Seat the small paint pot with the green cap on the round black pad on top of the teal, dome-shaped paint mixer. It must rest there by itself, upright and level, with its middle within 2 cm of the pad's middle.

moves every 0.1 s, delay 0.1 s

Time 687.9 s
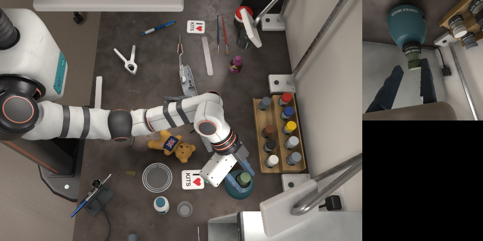C567 R547703296555570454564500577046e459695330

R497490506
R494482509
R491475511
R488469513
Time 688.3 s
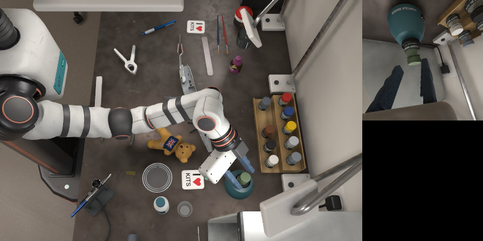C567 R546699298555570454564500577046e459693332

R487467513
R488471511
R490478508
R494487504
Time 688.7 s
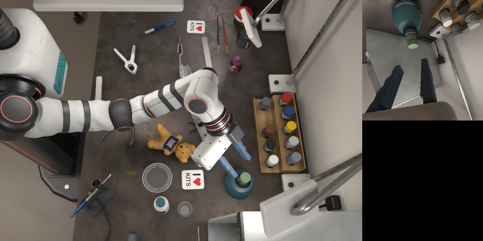C567 R541686303555570454564500577046e461690336

hold
hold
hold
hold
